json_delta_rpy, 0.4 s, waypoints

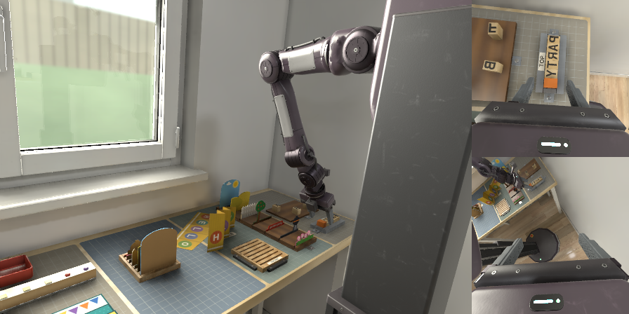R 373 -113 470, 0 54 -84, 93 -31 -19, 110. L 294 435 49, 53 6 -85, 13 -99 0, 63. Base. Camera -612 -185 486, 60 76 -23, 79 -60 9

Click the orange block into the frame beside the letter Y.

{"right": {"position": {"x": 0.7, "y": -0.6, "z": -0.3}, "rotation": {"roll": 0.1, "pitch": -0.1, "yaw": 0.0}}, "left": {"position": {"x": -5.0, "y": -18.9, "z": 68.8}, "rotation": {"roll": 0.4, "pitch": 0.1, "yaw": 0.1}, "grip": 1.00}, "base": {"forward": 0.0, "left": -0.3, "turn_left": 0.0}}
